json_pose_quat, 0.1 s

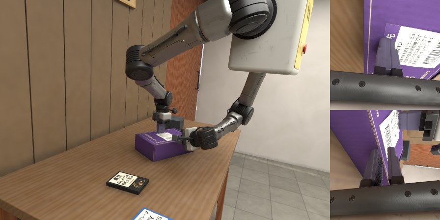R 318 -5 95, 89 -29 -34, 33 -11 94, 12. L 461 -52 93, 3 -1 -100, -95 31 -3, 0. Base. Camera -136 803 424, 55 -81 -21, -82 -57 8
{"right": {"position": [0.318, -0.005, 0.095], "rotation": [0.465, 0.663, 0.481, 0.336], "gripper": 0.012}, "left": {"position": [0.461, -0.052, 0.093], "rotation": [0.008, -0.586, 0.810, -0.011], "gripper": 0.000}, "base": [0.000, 0.000, 0.000]}

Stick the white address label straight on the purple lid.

{"right": {"position": [0.308, -0.002, 0.071]}, "left": {"position": [0.460, -0.051, 0.091]}}
